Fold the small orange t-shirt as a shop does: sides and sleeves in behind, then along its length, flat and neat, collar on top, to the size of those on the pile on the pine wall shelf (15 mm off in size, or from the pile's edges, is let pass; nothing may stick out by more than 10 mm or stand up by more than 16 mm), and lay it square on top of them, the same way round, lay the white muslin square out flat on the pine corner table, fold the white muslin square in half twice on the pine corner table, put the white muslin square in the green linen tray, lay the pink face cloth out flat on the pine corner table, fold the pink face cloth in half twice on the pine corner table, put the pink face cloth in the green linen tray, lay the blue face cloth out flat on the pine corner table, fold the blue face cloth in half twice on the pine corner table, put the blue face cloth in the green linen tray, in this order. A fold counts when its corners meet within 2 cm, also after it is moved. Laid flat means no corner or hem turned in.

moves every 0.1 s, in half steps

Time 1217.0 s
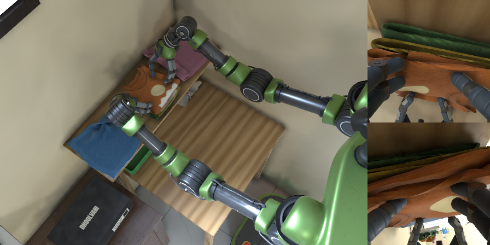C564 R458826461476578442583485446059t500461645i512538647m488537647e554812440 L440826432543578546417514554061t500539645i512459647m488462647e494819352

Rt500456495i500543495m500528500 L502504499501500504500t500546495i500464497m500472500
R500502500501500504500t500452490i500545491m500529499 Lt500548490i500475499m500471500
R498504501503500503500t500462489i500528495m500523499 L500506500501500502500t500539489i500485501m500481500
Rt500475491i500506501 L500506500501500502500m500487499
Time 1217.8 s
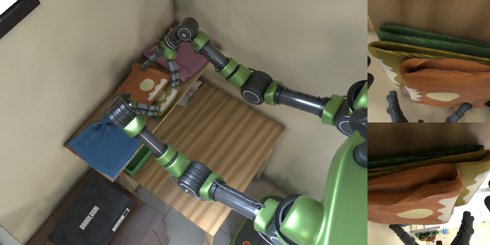C564 R458826462473579444583490446126t500410638i512574646m488573646e555815439 L440827432540578547417510554126t500591638i512427647m488428647e495822351

Rt500513508 L504498499501500502500t500486508
Rt500513507 L504500499501500502500t500486507
R501500497501500502500t500513506 L504502499501500502500t500487506
Rt500513505 L504502499t500488505
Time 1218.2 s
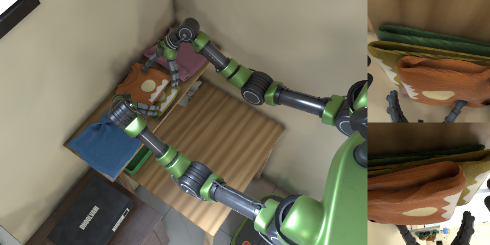C564 R458826462472579445583492446126t500421644i512573646m488573646e555816439 L440826432539579548416508554126t500579644i512427647m488427647e495822351

Rt500512504 L504502499501500502500t500488504
Rt500509503 Lt500489504
R506502498500498500500t500507502
Lt500493503
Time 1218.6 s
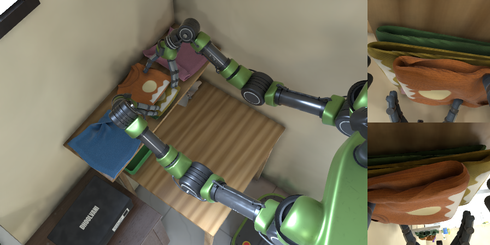C564 R458826462471579445584493446126t500428646i512573646m488573646e555817439 L440826432538579549416507554126t500573646i512427647m488427647e495823351

R503502497500500500500t500504501 L506502498499500498500t500494502
R503502497
R503502497500500500500t500502501 L506502498500500500500t500496501
Rt500501501
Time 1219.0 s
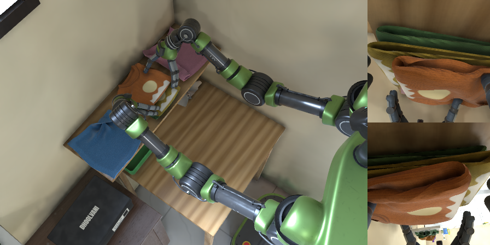C564 R458826462471579446584494446126t500429646i512573646m488573646e555817439 L440826432537579549416506554126t500571646i512427647m488427647e496824351

Lt500497501
Rt500501500 Lt500498501
R503500497500500500500t500501500
Lt500499501
Rt500500501
